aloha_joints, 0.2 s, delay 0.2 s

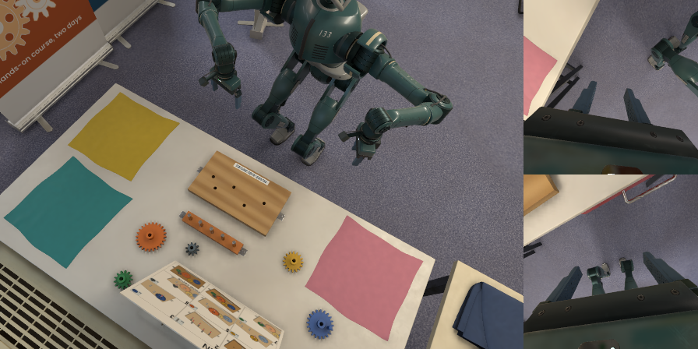R joints 104 23 -90 82 -78 97 60, 501 -82 936, 0 1 -100, -1 -100 -1, 110. L joints 115 80 -94 104 -81 108 -29, 381 427 956, 1 0 -100, -81 -58 -1, 50. Torso joints 258. Base. Camera 1053 511 1955, -35 -25 -90, -66 75 6
[2.005, 1.403, -1.635, 1.822, -1.406, 1.891, -0.505, 0.45, 1.809, 0.396, -1.567, 1.426, -1.360, 1.693, 1.055, 1.00, 0.258, 0.000, 0.000, 0.000]

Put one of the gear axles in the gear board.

[2.003, 1.402, -1.637, 1.818, -1.407, 1.889, -0.508, 0.45, 1.807, 0.393, -1.567, 1.421, -1.361, 1.692, 1.052, 1.00, 0.258, 0.034, 0.012, 0.018]
